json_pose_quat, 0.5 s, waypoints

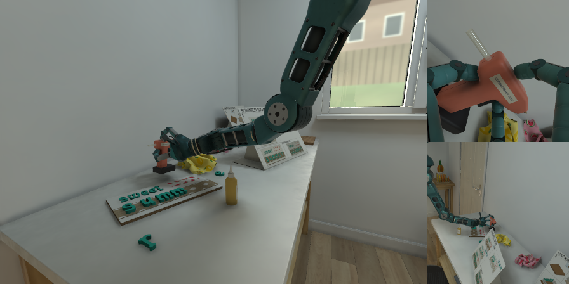R 675 84 132, 99 15 -2, 14 -88 45, 49, tips 0 -31 139, 27 16 141, -30 17 145. Base. Camera -29 463 287, 72 -67 -19, -68 -73 -3
{"arm": {"position": [0.675, 0.084, 0.132], "rotation": [0.111, 0.680, 0.216, 0.692], "gripper": 0.049, "thumb": [0.000, -0.031, 0.139], "index": [0.027, 0.016, 0.141], "middle": [-0.030, 0.017, 0.145]}, "base": [0.000, 0.000, 0.000]}

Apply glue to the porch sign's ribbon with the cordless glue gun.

{"arm": {"position": [0.676, 0.084, 0.105], "rotation": [0.117, 0.675, 0.220, 0.695], "gripper": 0.033, "thumb": [0.000, -0.026, 0.137], "index": [0.025, 0.011, 0.140], "middle": [-0.028, 0.010, 0.143]}}
